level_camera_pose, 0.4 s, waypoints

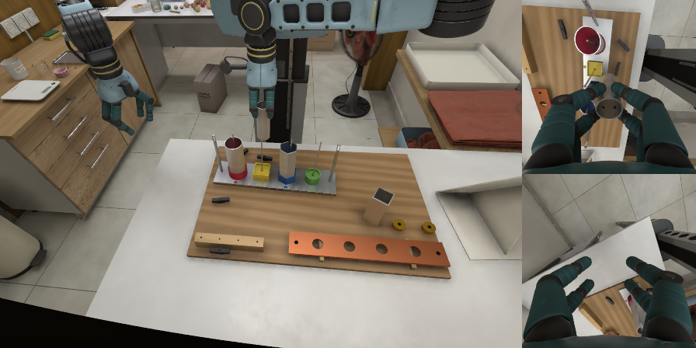R -344 414 542, 0 100 1, 55 -1 84, 45, tips 19 -31 131, 19 31 131, -19 30 131, -19 -30 131. L -11 391 539, -2 100 0, 6 0 100, 5, tips 20 10 130, 19 -12 130, -19 -13 130, -19 13 130. Base. Camera 608, -3 76 65, 100 4 0
R414603386500600501555499584045t500500500i500500500m500500500r500500500 L497598385498600500506500600005t500500500i500500500m500500500r500500500 B500500500

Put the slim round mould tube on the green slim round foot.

R414603386500600501555499584046t500499500m500501500 L523579372500600500506500600000t499494498i500511495m500511496r500488495
